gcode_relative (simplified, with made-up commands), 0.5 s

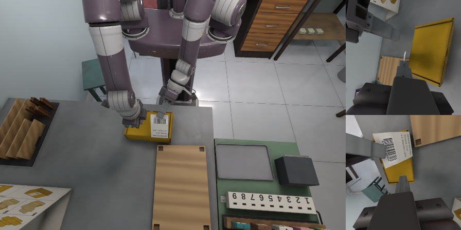R 445 -133 188, -14 0 -99, 99 -2 -14, 0. L 405 -50 176, 65 -42 -63, -70 0 -72, 0. Base. Camera 713 34 799, -45 -4 -89, -7 100 -1

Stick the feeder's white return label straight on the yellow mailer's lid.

T1 G91 G1 X0.1 Y-1.0 Z-0.2
T2 G91 G1 X-6.1 Y-65.3 Z-1.2 A0.2 B2.3 C-0.1 S0.0
